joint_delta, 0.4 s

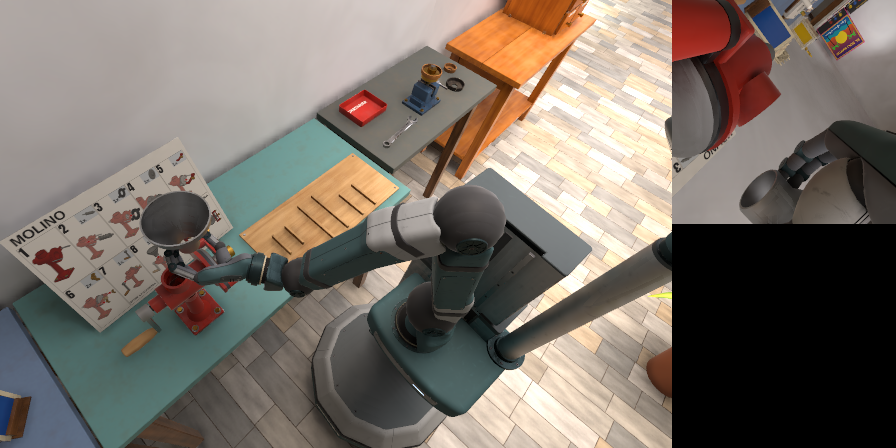R joints 45 3 141 -62 -96, 410 -394 285, 13 -97 18, 99 14 1, 40, tips 14 19 124, 22 71 125, 5 77 125. Torso joints 472. Base. Camera 463 49 944, -41 -38 -83, -77 63 9

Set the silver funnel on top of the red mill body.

R450562471478498485t501523495i499484496m499493499 B500500500
